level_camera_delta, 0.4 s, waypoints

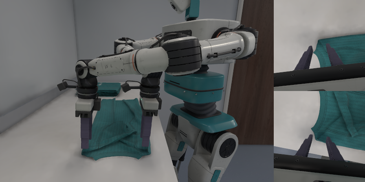R 30 337 577, -7 100 0, -8 0 100, 48. L -179 335 560, -8 100 0, -8 -1 100, 48. Base. Camera 399, 0 26 97, 100 -1 0

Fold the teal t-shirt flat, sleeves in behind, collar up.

R501542499504500486510 L502543502504500495511 B500500500
